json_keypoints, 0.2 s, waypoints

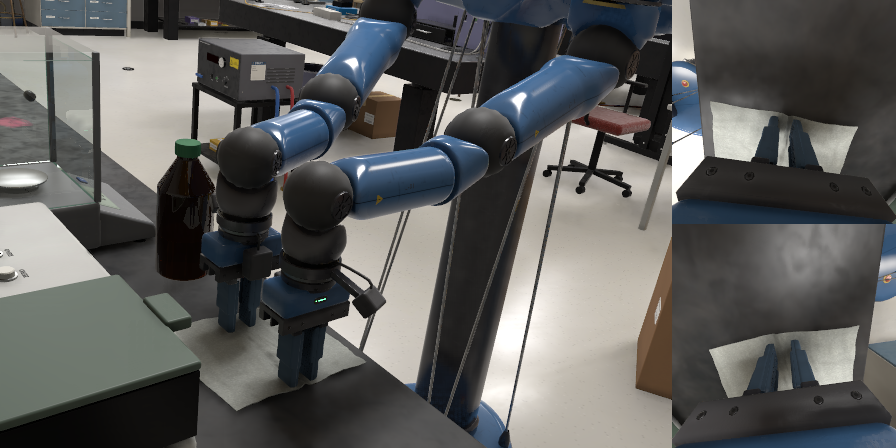R 708 3 13, 0 0 -100, -97 24 0, 21. L 742 136 13, 0 0 -100, 97 -25 0, 18. Camera 1313 541 492, -77 -51 -38, -59 80 12
{"right": {"points": [707.6, 2.6, 133.4, 727.7, -2.3, 13.5, 687.9, 7.8, 13.4]}, "left": {"points": [742.0, 135.7, 133.5, 760.6, 131.1, 13.5, 723.6, 140.8, 13.5]}}

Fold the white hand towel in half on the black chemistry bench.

{"right": {"points": [708.0, 2.6, 130.0, 726.7, -1.9, 10.0, 689.8, 7.4, 10.0]}, "left": {"points": [742.2, 135.8, 129.0, 759.3, 131.6, 9.0, 725.3, 140.5, 9.0]}}
